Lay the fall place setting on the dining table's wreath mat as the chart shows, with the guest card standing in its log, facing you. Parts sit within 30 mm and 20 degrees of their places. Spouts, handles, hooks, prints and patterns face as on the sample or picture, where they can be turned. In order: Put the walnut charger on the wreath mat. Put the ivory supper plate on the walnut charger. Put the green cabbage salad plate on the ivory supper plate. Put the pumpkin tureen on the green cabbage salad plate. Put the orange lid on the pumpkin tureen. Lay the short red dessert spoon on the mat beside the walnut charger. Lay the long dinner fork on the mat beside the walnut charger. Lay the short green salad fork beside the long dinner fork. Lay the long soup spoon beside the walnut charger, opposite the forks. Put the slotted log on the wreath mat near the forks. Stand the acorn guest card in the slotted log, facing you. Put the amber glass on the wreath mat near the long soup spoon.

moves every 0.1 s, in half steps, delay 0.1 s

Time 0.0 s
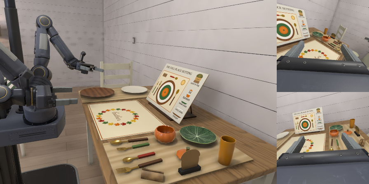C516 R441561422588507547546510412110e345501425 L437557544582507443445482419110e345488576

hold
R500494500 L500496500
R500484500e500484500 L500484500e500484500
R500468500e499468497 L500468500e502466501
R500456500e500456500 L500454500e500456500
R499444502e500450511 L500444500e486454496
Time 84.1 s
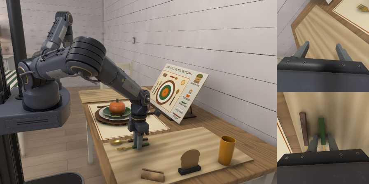C516 R505622429500600500540500408029e465519378 L427588611580557519479556420079e376479582

hold
hold
hold
hold
R498496499
R498486499
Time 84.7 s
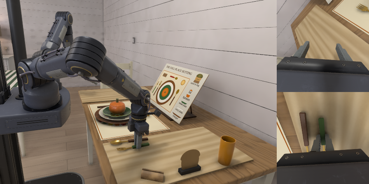C516 R505622429500600500540500408013e465519378 L427588611580557519479556420079e376479582

R498476499e493490495
R498470499e490484494
R498470499e491484496
R498480499
hold
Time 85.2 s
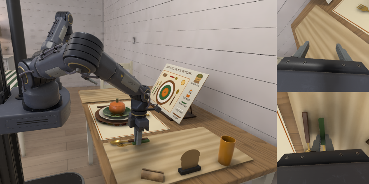C516 R505616429500600500540500408013e464516377 L427588611580557519479556420079e376479582

hold
hold
R499488504500506500500
R497476507500512500500
R492458514500522500500
R489446522500530500500
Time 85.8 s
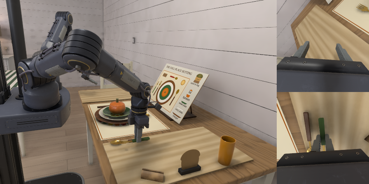C516 R505613430500600500536500407013e463514378 L427588611580557519479556420079e376479582

R487436527500536500500
R485434533500540500500
R481438542500540500500e494460521
R477444549500540500500e498466523
R475450554500538500500
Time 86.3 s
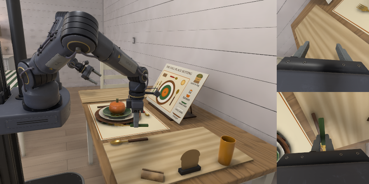C516 R502598438500600500505500400013e461503382 L427588611580557519479556420079e376479582

R476454557500540500500
R474462561500540500500
R473468563502540501500
R470470566502538501500
R470474566500538500500
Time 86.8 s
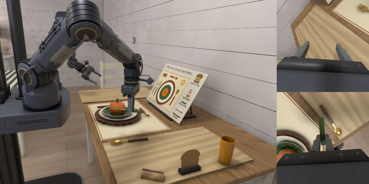C516 R496587453500600500470500405013e462494391 L427588611580557519479556420079e376479582

R469476569500540500500e517490545
R471478570500540500500
R471482570502540501500
R470484572502540501500
R468486571500540500500
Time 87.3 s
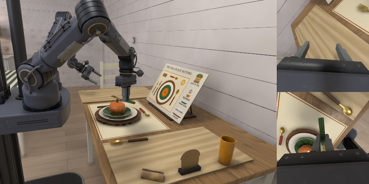C516 R488582471500600500439500421013e466491403 L427588611580557519479556420079e376479582

R468488571500540500500
R471492570500540500500e518500559
R470494572500540500500e517504562
R471496570500540500500e514504563
R469496569502540501500
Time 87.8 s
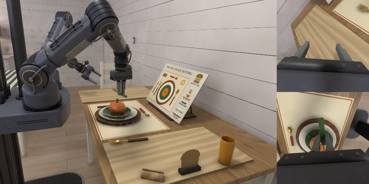C516 R481579490500600500415500447013e470490419 L427588611580557519479556420079e376479582

R468498571502540501500
R468502571501540498500
R471504570501538498500
R470506572502540501500
R471508570502540501500
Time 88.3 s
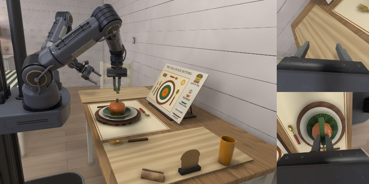C516 R473580509500600500402500480013e471490437 L427588611580557519479556420079e376479582

R469510569500540500500e496516571
R469512569500540500500e493518572
R472514566500538500500e490518569
R471516568503538499500e486518570
R471520568503538499500
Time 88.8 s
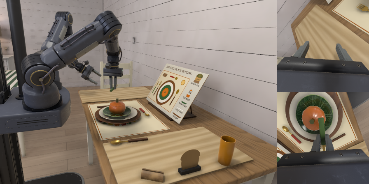C516 R465583528500600499401500516013e469494456 L427588611580557519479556420079e376479582

R469524568502540501500
R470526566500540500500
R473530563500540500500
R475532559501538498500
R475538559503540499500
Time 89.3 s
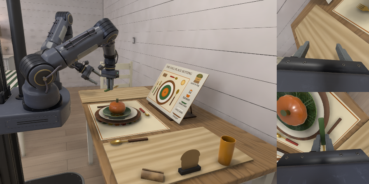C516 R458590546500600499413500549013e463500474 L427588611580557519479556420079e376479582

R476542555503538499500
R478550551502540501500e477546553
R478554545502538501500e478550551
R483560538500540500500e478552545
R486562531500538500500
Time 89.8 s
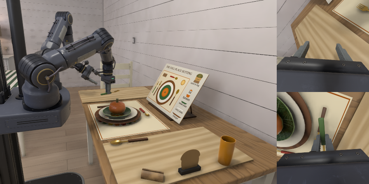C516 R452602560500600500436500577013e456510489 L427588611580557519479556420079e376479582

R489564524500536500500
R492558516503530499500
R494548510503522499500
R497540503500512500500
R498532499500506500500
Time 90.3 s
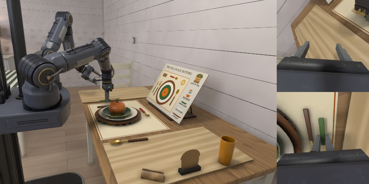C516 R450618566500600500461500592013e451521497 L427588611580557519479556420079e376479582

R499526497500502500513
R501514498
hold
hold
hold
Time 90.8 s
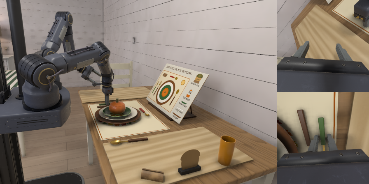C516 R450624567500600500463500593026e451525499 L427588611580557519479556420079e376479582

hold
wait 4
R500482496
R500464496500500500503
R501444492
R502428484500502500500
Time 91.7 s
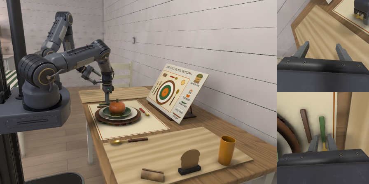C516 R450619566500600500463500593026e451523498 L427588611580557519479556420079e376479582

R510412468e520436460
R519408452e527428446
R526416433500502500500e532428435
R531426420
R535444411500502500500
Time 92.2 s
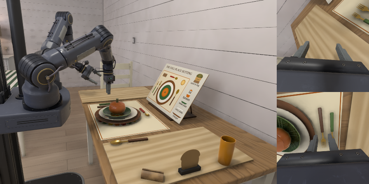C516 R454598555500600500465500594029e456506487 L427588611580557519479556420079e376479582

R537452405500502500500
R539460399
R540466397499502502500e522458410
R541474394e520464409
R541478394500502500500e514468409
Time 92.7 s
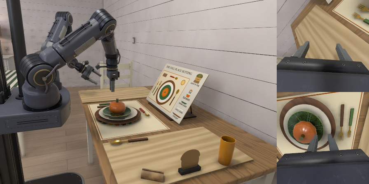C516 R464587531500600501466499594029e462490464 L427588611580557519479556420079e376479582

R541482394498502499500e509470411
R541488396498502499500
R542492396500502500500
R542496396500502500500
R543500394
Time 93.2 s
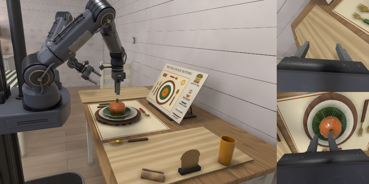C516 R476584504500600501468499595029e464483441 L427588611580557519479556420079e376479582

R541504394498502499500
R541508394500504500500e492496428
R540512397e493500431
R542518398
R542522398498502499500
